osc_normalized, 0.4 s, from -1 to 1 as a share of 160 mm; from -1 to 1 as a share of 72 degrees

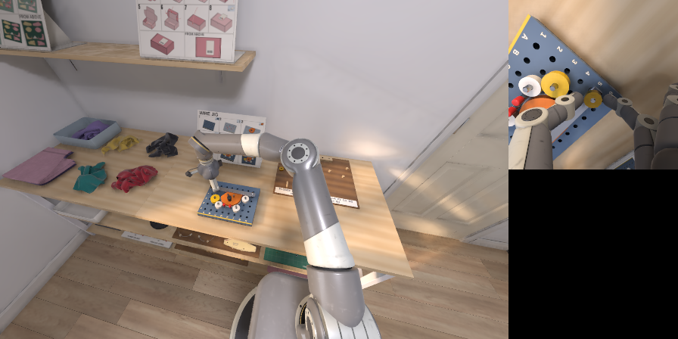R 510 500 65, 3 3 -100, 77 63 4, 31, tips 0 -28 175, 30 117 163, 0 26 178, -30 122 160. Base. Camera 19 174 758, 67 15 -72, 21 -98 0

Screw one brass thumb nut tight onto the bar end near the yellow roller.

[0.000, 0.000, 0.000, 0.000, 0.000, 0.000, 0.87, 0.000, 0.066, -0.021, 0.000, -0.014, 0.012, 0.000, -0.107, -0.043, 0.000, -0.022, 0.016, 0.000, 0.000, 0.000]
